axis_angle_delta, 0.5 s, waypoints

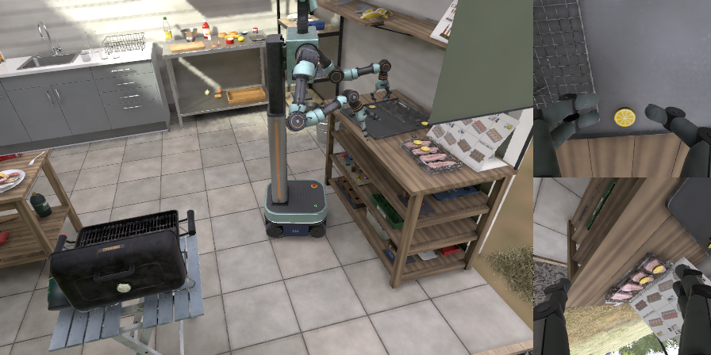R 428 -296 962, 57 0 -82, 46 83 32, 126, tips 0 -75 146, 12 74 147, -12 74 147. L 589 254 892, 0 -1 -100, -97 -26 0, 52, tips 0 35 132, 12 -34 133, -12 -34 134. Base. Camera 10 -2005 1870, -9 81 -58, 100 7 -6

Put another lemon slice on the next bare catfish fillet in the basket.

right position: 0.0 -0.1 -0.1; rotation: 0.94 0.34 0.05 0.2; thumb: 0.0 0.0 0.0; index: 0.0 0.0 0.0; middle: 0.0 0.0 0.0
left position: 0.0 -0.1 0.0; rotation: 1.00 0.08 -0.02 0.2; gripper: 5.2; thumb: 0.0 0.0 0.1; index: 0.0 0.0 0.0; middle: 0.0 0.0 0.0
base: -2.1 5.2 2.0
